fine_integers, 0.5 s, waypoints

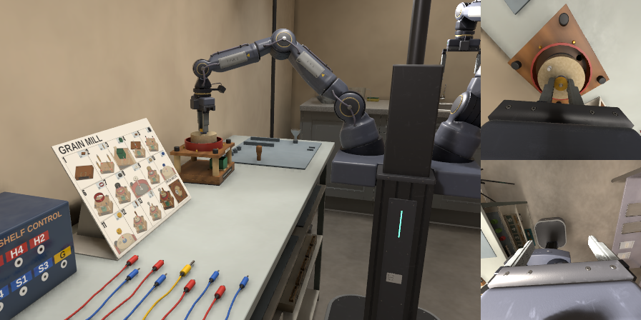R 402 -189 400, 0 0 -100, 0 -100 0, 110. L -104 722 189, 0 0 -100, -61 -80 0, 25. Base. Camera -1453 73 474, 90 33 -27, 35 -94 0
40231,-18854,39957,31411,-18,-22,11000,-10360,72248,18912,-29748,10047,2,2545,0,0,0

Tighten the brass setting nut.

40239,-18865,39954,31411,-19,-29,11000,-10342,72233,18920,-30592,7199,4,4045,-15,-1,0
